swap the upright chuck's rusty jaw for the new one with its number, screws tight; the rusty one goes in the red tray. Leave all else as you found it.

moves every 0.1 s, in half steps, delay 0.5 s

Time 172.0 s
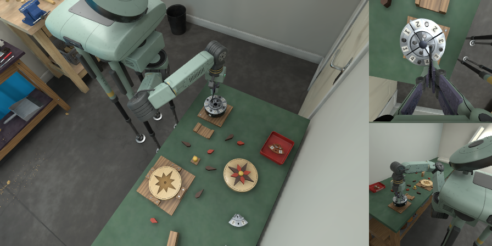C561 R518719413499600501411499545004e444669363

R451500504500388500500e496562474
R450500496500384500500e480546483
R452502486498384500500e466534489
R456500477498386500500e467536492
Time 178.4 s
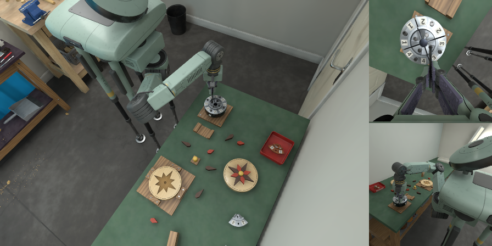C561 R516719413499600500404499529004e444670362

R462498511500408500500
R451500504500388500500e495564472
R449500498498382501500
R452500486498384501500e482554481
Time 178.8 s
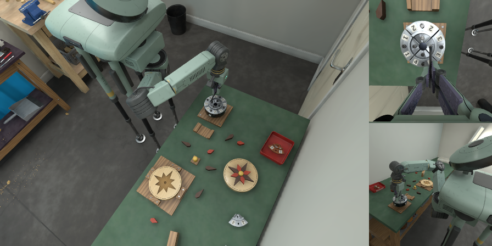C561 R519718412501600500414501550004e443668363

R456500477500386502500e469540490
R463500468500386502500e471544491
R470500464498388501500e476546490
R480500458498390501500e484546490
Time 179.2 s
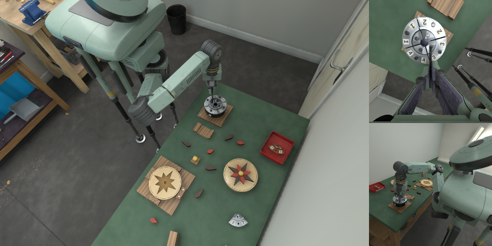C561 R510717414502600500401501484004e442681358

R488500456498392501500e479530495
R499502454498392500500e464500505
R505500454498388500500e462482511
R515498456498388500500e461460517
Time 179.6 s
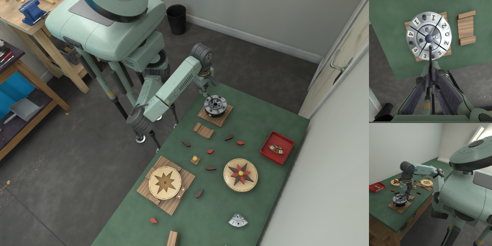C561 R502717408501600500445501417004e436691355

R524500461498390500500e475456516
R532500463498386500500e487450517
R540500471498384500500e505454514
R547498479498380500500e520460509
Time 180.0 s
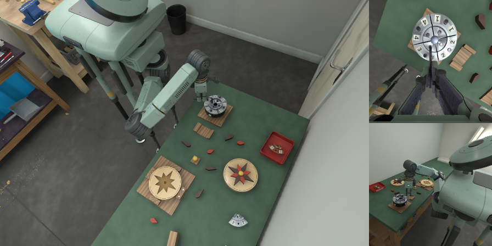C561 R500718399501600500520500402004e429693355

R550500490498380500500e537478501
R552500499500378500500e553498493
R551500511500378498500e557500494
R546500524499378498500e557506494
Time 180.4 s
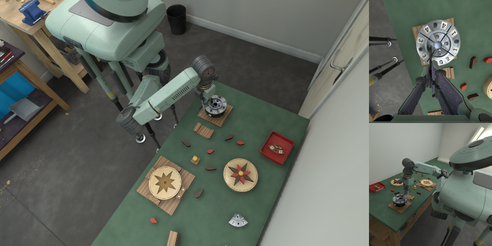C561 R505717391500600500584500445004e427684358

R541498533499378498500e554500497
R533500541498380500500e554506497
R524500543500382500500e545496503
R513500538500402500500e530494503
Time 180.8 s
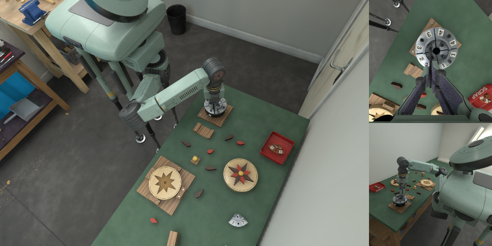C561 R516717389500600500596500528004e436682358

R505500528500430500500e522500501
R502502517500462500500
R500504506
R498504501
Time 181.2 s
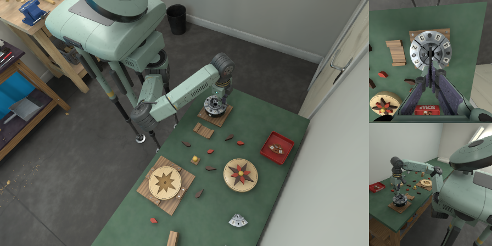C561 R524717397501600500540500591004e447682357

R498504500500500500500
R500504500
R500504500
R500504500
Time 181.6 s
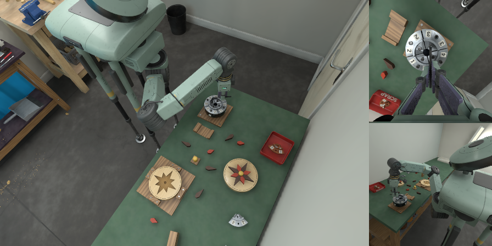C561 R525718402500600500498500600004e450682357

hold
hold
R500500490500524500500
R498500477500552500500
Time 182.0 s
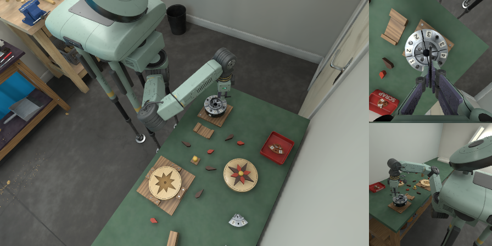C561 R525718402500600500498500600004e450683357

R492500465500582498500
R483500461500600500500e445460515
R473500458500612500500e436452523
R466500465500610500500e442472516
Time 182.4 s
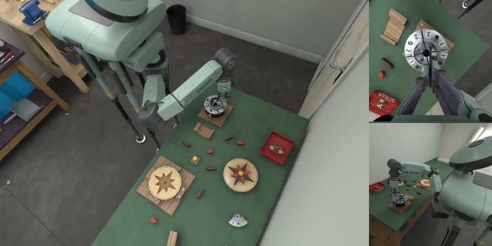C561 R525719402500600500499500600004e450682357

R459500473500610500500e448490512
R457500481500610502500e453504505
R453500490499612504500e451492513
R452500500499612504500e452494511
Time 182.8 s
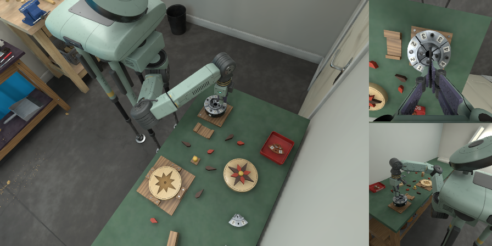C561 R523719394501600500558499581004e439675360

R452500511500614502500e451490516
R456502518501610502500e460496513
R460502527501610502500e469500509
R467500535501610502500e481506501
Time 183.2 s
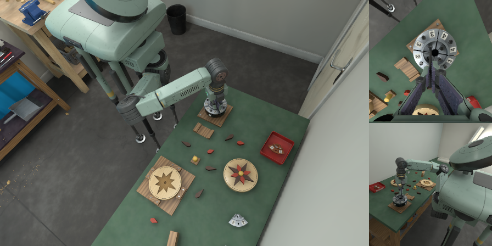C561 R514719389501600500599499516004e428674362

R475500541501612502500e489500501
R484500546501610502500e500498498
R494500548501612502500e514496495
R502500548504612501500e524498494
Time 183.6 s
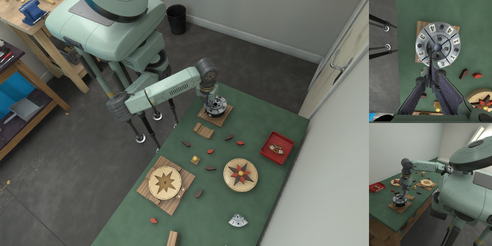C561 R505719391501600500579499439004e419673365

R513502547502612500500e539502485
R522502545502614499500e547500487
R530502538502614499500e555502485
R535502532502612499500e559506486
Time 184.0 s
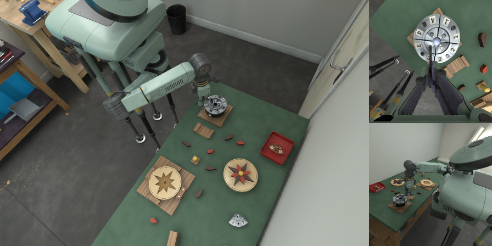C561 R500719400500600499512499401004e419673365

R542500523502610500500e566516482
R548500514502612500500e564516485
R550500506500614498500e546496497
R546502497499610498500e532488504
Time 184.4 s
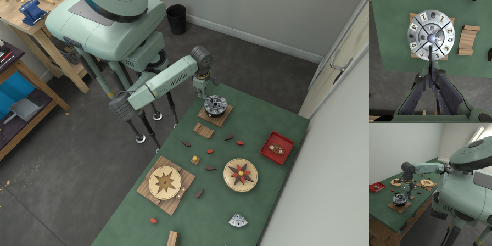C561 R503719410500600499436499424004e428671363

R540500489500594498500e517486506
R528500488500570498500e504480509
R515496491500540498500e496482509
R502492499499510498500e495492505
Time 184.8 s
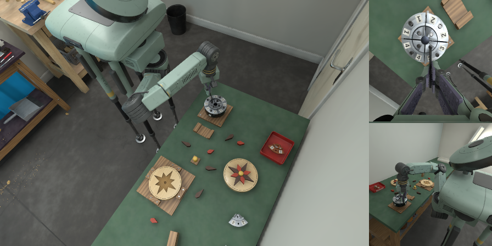C561 R512719414498600500400498493004e441672362

R490492506498472500500e500514492
R477494511498440500500e504534483
R465498510500414500500e500548475
R453500505500394500500e492558473
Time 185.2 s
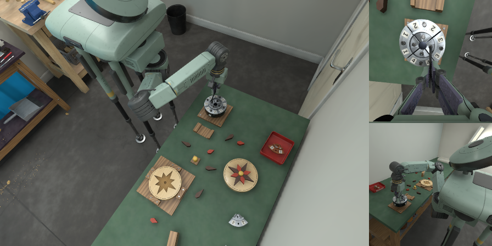C561 R519719412499600501414499550004e444668363

R449500498500386500500e479552478
R451500488500384502500e464532489
R456500477500384502500e449516498
R463500468500382502500e439502505
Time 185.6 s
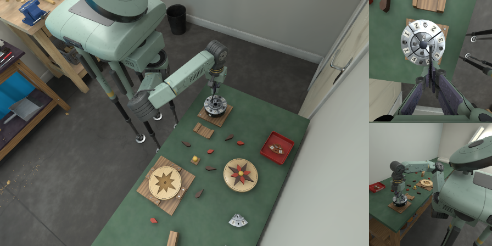C561 R516718414500600500404500527004e444674360

R470500464500386500500e441506506
R477500459498388500500e458518502
R486500455498388500500e462514503
R498500452500390502500e470502505
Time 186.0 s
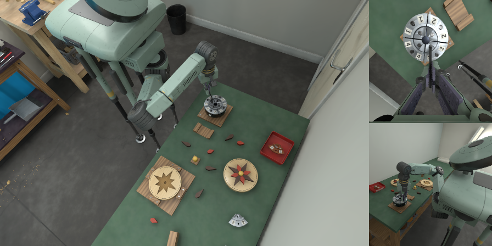C561 R506718412500600500414500449004e436682358

R508500452500388502500e478492507
R516500454498384500500e484486508
R525500459499384498500e494484507
R533498465498384500500e510484502
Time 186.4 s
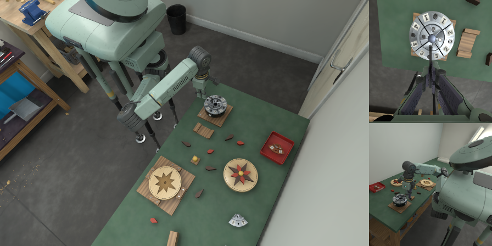C561 R500718404501600500479500402004e426685358

R541500469500382500500e525486500
R547500479498382500500e539500491
R548498491499384498500e546500491
R549498502499384498500e554508489
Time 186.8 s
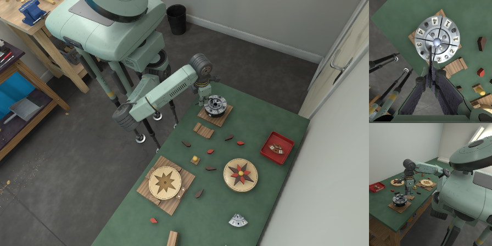C561 R502718395500600500556500417004e423683360

R544500507500400500500e547496495
R531502510500424500500e533496498
R516500508500454500500e519498499
R505502503500480498500e509506498
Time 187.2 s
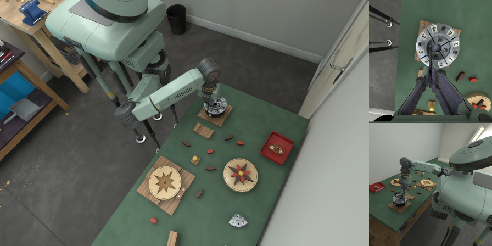C561 R510718389500600500599500486004e431682359

R502504500
R500506500
hold
R500504500
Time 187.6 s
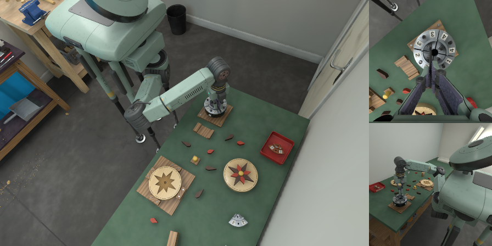C561 R518718390500600500587500549004e438681358

R500504500
hold
hold
hold
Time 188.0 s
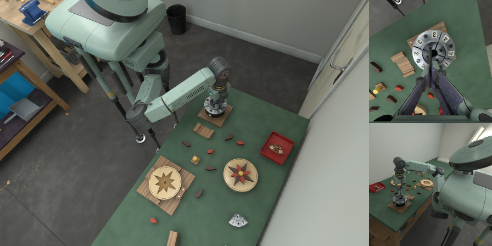C561 R519718391500600500585500552004e438682357

R489500495500526500500
R478500490500556500500
R466500489500584500500
R456500495500602500500e434450533
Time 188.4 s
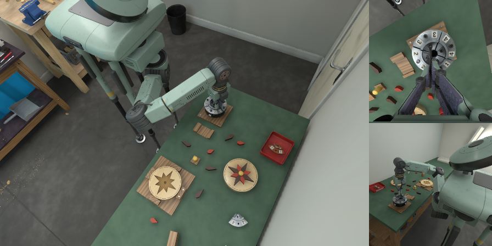C561 R519719391500600500585500552004e438683357

R451500504500612502500e436458532
R451500515500616502500e449478524
R457500524501614502500e462496513
R461500532503616503500e471498509
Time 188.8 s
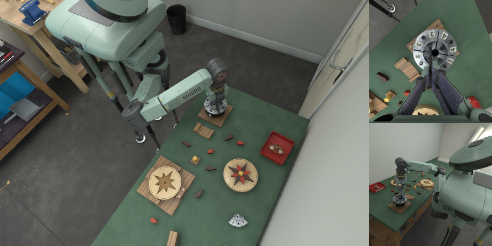C561 R515719389501600500598499519004e431679359

R469500540503618503500e482496506
R478500546502616500500e493498502
R488500549502614500500e506498500
R498500549502612500500e517494496
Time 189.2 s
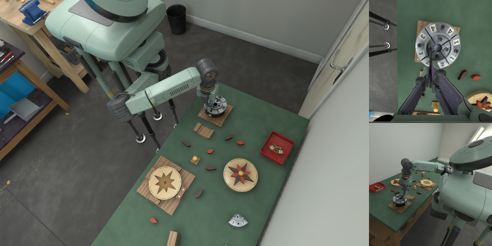C561 R505719391501600499581499442004e419674365

R509500548502610500500e528490495
R517500546502610500500e543500484
R525500541502612499500e560518474
R534502535502614499500e564516477
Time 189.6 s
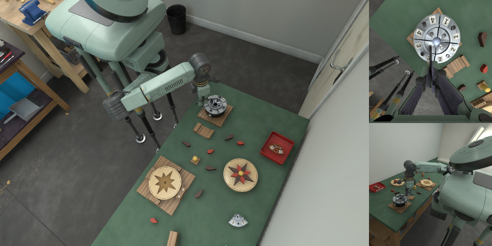C561 R500719400500600499510499401004e417672366

R543502527502616499500e566514482
R547500520502616499500e563510487
R549500508503618497500e558510492
R550500498503616497500e535486507
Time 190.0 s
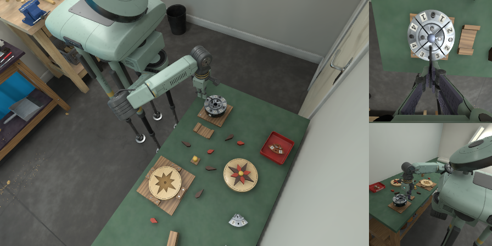C561 R503719410500600499436499423004e427672363

R543500492500600498500e520478509
R532500489500578498500e517492504
R518498492500546498500e511502499
R505494497500516498500e502500500
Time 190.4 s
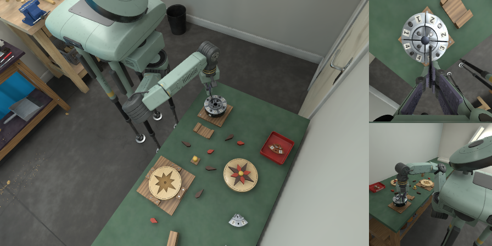C561 R512719414499600500400499496004e440673361

R493490504500480498500
R479492509500446500500
R465498510500418500500
R455500507498396500500
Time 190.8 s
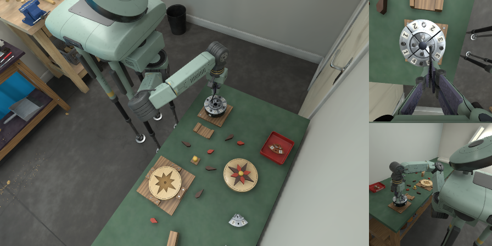C561 R519719412500600500414499551004e444670362

R451500500498386500500e482544483
R451500488500384502500e460522494
R456500479500386502500e444508500
R460500469500384500500e439506505
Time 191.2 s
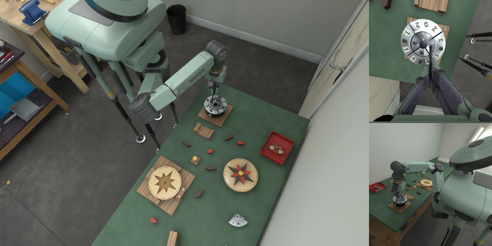C561 R515718414500600501402500520004e444676360

R470500464500388500500e443504506
R475500459498388500500e451512504
R484500455498388500500e462514503
R496500451498386500500e466504506
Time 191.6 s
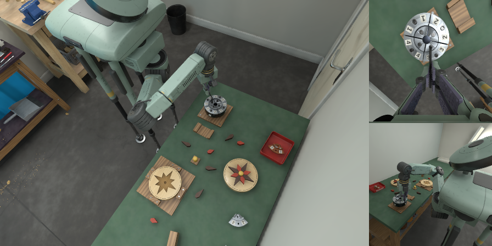C561 R505718412500600500419501442004e437682357

R506500452498388500500e475490510
R516500454498386500500e480476514
R523500458498386500500e499486506
R532498463498382500500e515494498
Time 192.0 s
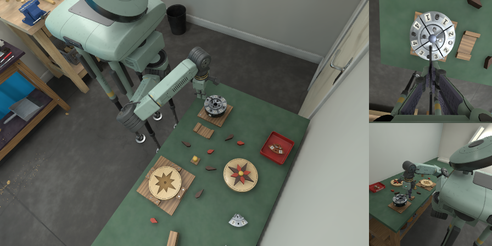C561 R500718403501600501486501401004e426685358

R539500468500382498500e526496496
R547500479498382500500e534488496
R548500489499384498500e545498493
R549498500499384498500e549494494
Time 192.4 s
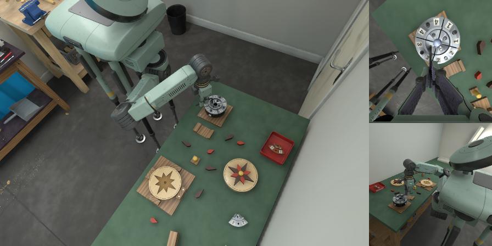C561 R502718394500600500561500421004e423682360

R544500505500398500500e547500493
R534500511498416500500
R520500509499446498500
R507502504500476498500
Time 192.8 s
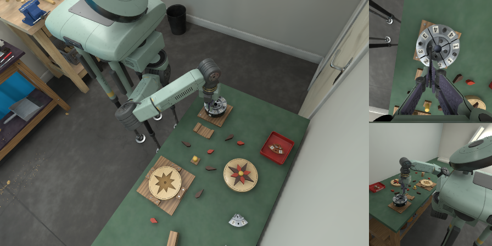C561 R512718389500600500600500493004e430681359

R501504502500494500500
hold
R500504500
R500506500
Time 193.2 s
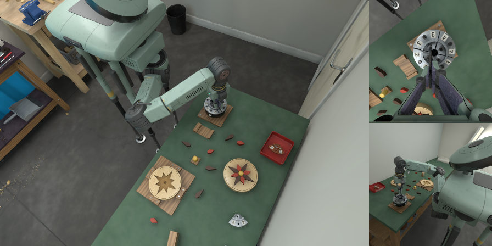C561 R519718391500600500586500551004e439683357

hold
R500502500
hold
hold
